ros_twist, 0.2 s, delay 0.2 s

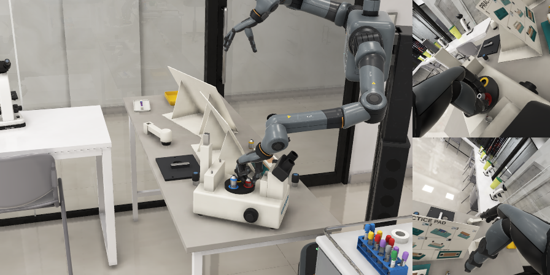R 563 66 493, 0 0 -100, 100 0 0, 96, tips 17 -13 122, 29 106 123, 6 107 125, -18 107 121. L 449 555 137, 0 -1 -100, -92 38 0, 16, tips 17 -31 123, 25 -63 124, 6 -64 124, -13 -42 57. Base. Camera 278 2343 1059, 17 -90 -39, -98 -19 2

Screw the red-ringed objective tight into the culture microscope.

right_twist: {linear: {x: 0.000, y: 0.000, z: 0.000}, angular: {x: 0.00, y: 0.00, z: 0.00}}
right_gripper: {position: 0.096}
right_thumb: {thumb_x: 0.000, thumb_y: 0.000, thumb_z: 0.000}
right_index: {index_x: 0.000, index_y: 0.000, index_z: 0.000}
right_middle: {middle_x: 0.000, middle_y: 0.000, middle_z: 0.000}
right_ring: {ring_x: 0.000, ring_y: 0.000, ring_z: 0.000}
left_twist: {linear: {x: -0.002, y: -0.004, z: -0.003}, angular: {x: -0.02, y: -0.02, z: 0.02}}
left_gripper: {position: 0.018}
left_thumb: {thumb_x: 0.000, thumb_y: 0.015, thumb_z: 0.002}
left_index: {index_x: 0.000, index_y: -0.013, index_z: 0.002}
left_middle: {middle_x: 0.000, middle_y: -0.015, middle_z: 0.001}
left_ring: {ring_x: -0.001, ring_y: 0.000, ring_z: 0.006}
cmd_vel: {linear: {x: 0.000, y: 0.000}, angular: {z: 0.00}}
